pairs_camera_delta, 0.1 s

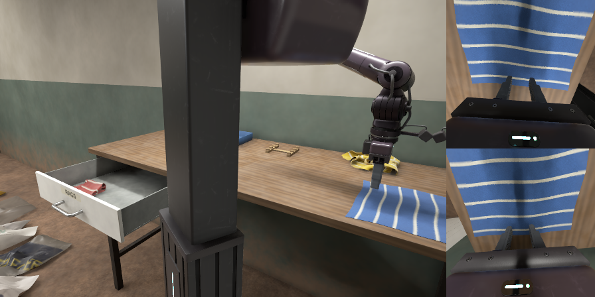R 592 125 623, 0 96 28, 58 -23 78, 36. L 430 93 735, 0 96 28, -58 23 -78, 36. Base. Camera 1202, 0 -96 -28

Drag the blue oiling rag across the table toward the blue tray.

R: position x=+0 y=+16 z=+5 rotation rx=-0.1 ry=-0.2 rz=-0.1 | L: position x=+3 y=+17 z=+2 rotation rx=-0.1 ry=+0.0 rz=-0.1 | base forward=+0 left=+0 turn_left=+0.0
